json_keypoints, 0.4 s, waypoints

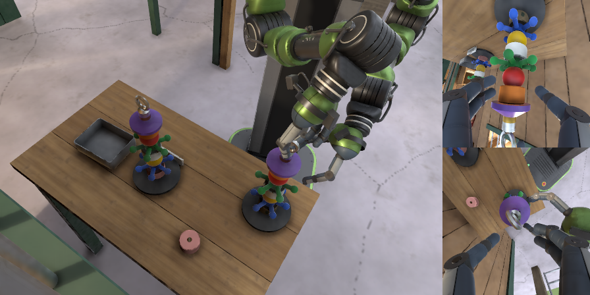R 510 27 345, 1 1 -100, -76 65 0, 56, tips 0 -36 145, 12 37 146, -12 37 146. L 474 53 227, 48 -68 -56, 81 58 -1, 64, tips 0 40 145, 12 -41 147, -12 -41 147. Base. Camera 945 -41 880, -57 -13 -81, -29 96 5
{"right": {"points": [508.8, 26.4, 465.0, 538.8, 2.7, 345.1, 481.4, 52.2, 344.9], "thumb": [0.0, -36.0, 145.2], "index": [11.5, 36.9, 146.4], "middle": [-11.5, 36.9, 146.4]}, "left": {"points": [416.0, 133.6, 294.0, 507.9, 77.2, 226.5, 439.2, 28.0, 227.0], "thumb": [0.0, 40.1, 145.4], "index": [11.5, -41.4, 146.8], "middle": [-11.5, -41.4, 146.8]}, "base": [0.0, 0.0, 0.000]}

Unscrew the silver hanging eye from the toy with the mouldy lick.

{"right": {"points": [498.5, 8.8, 421.3, 525.3, -22.3, 301.4, 472.2, 39.7, 301.2], "thumb": [0.0, -40.0, 145.2], "index": [11.5, 38.9, 146.4], "middle": [-11.5, 38.9, 146.4]}, "left": {"points": [440.4, 96.9, 265.5, 533.4, 39.0, 198.2, 456.0, -11.4, 198.0], "thumb": [0.0, 45.1, 145.4], "index": [11.5, -44.4, 146.8], "middle": [-11.5, -44.4, 146.8]}}
